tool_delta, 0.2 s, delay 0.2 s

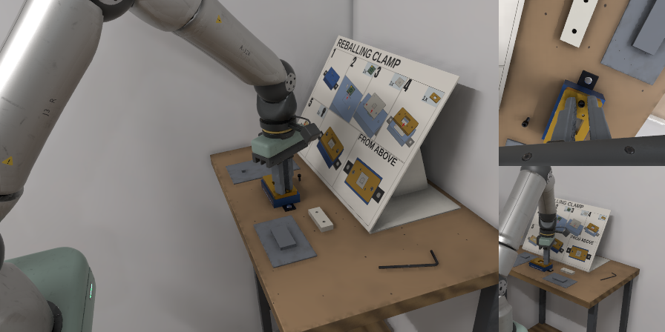R 21 440 722, 0 100 0, -73 0 -68, 13. Camera 482, -5 47 88, 99 11 0

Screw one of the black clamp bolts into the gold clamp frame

R500500500500500468487
